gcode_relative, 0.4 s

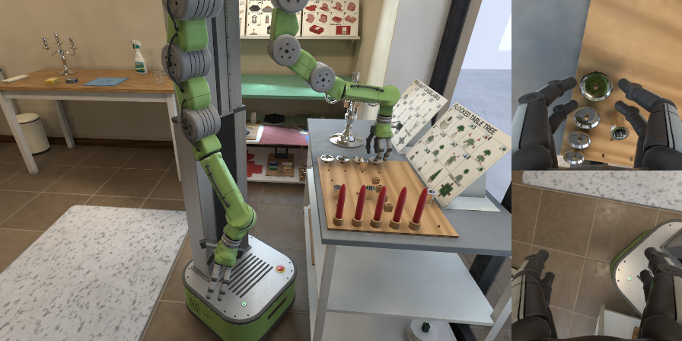R 171 -289 570, -20 -34 -92, -75 66 -8, 126, tips 18 -74 147, 18 74 147, -18 74 147, -18 -74 147. L 355 518 779, 1 0 -100, 76 -65 0, 55, tips 18 36 147, 18 -35 147, -18 -36 147, -18 36 147. Base. Camera 742 -732 1379, -57 66 -49, 76 65 -1

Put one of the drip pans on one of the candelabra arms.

T2 G91 G1 X0.3 Y0.0 Z-21.9 A0.0 B0.0 C0.0 S55.8
